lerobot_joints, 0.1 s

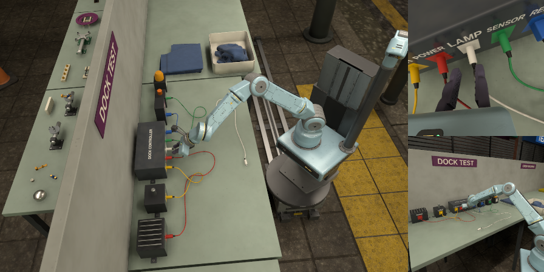R joints 41 47 36 80 104 -44 95, 725 -308 56, 55 -52 -65, -69 -73 1, 25. Torso joints 387. Base. Camera 1162 559 1297, -37 -52 -77, -78 62 -5
{"j1.pos": 40.7, "j2.pos": 47.2, "j3.pos": 36.3, "j4.pos": 80.0, "j5.pos": 103.9, "j6.pos": -44.5, "j7.pos": 95.1, "grip.pos": 35, "t1.pos": 387.5, "forward.pos": 0.0, "left.pos": 0.0, "turn_left.pos": 0.0}

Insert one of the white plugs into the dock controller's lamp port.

{"j1.pos": 43.6, "j2.pos": 42.6, "j3.pos": 38.6, "j4.pos": 85.5, "j5.pos": 104.3, "j6.pos": -41.2, "j7.pos": 92.0, "grip.pos": 35, "t1.pos": 387.6, "forward.pos": 0.0, "left.pos": 0.1, "turn_left.pos": 0.0}
